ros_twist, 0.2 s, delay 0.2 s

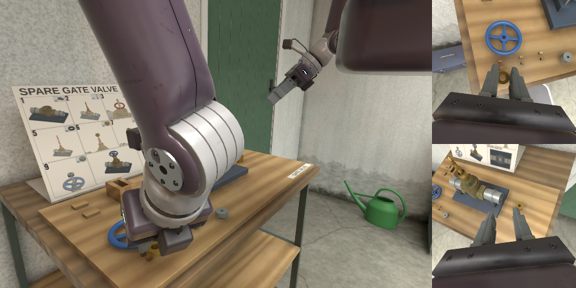R 390 -201 235, 61 36 -71, 52 -85 1, 35. L 314 299 68, 59 -23 -78, -37 -93 -1, 24. Base. Camera 46 492 297, 60 -75 -26, -78 -63 2

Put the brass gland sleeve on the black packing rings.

right_twist: {linear: {x: 0.001, y: -0.002, z: -0.001}, angular: {x: 0.00, y: 0.00, z: 0.00}}
right_gripper: {position: 0.035}
left_twist: {linear: {x: 0.096, y: -0.158, z: 0.139}, angular: {x: 0.00, y: 0.04, z: -0.32}}
left_gripper: {position: 0.014}
cmd_vel: {linear: {x: 0.000, y: 0.000}, angular: {z: 0.00}}
